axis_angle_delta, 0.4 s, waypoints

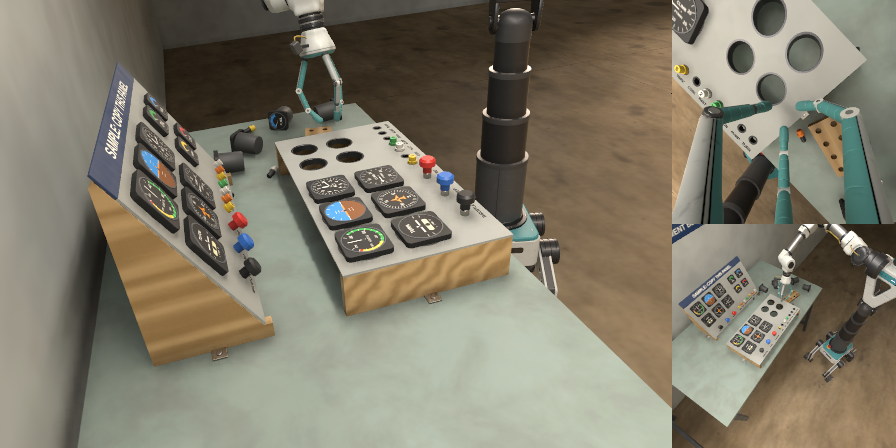R 371 -518 935, 24 14 -96, -81 -52 -28, 42, tips 0 -27 200, 23 14 200, -23 13 199. Base. Camera 1599 -413 1392, -85 -8 -53, -5 100 -8

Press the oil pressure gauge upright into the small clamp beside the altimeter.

position: -2.6 -5.8 0.1; rotation: 0.16 0.20 -0.97 32.2; gripper: 5.2; thumb: 0.0 -0.6 0.0; index: 0.5 0.3 0.0; middle: -0.6 0.3 0.0
base: 0.0 0.0 0.0
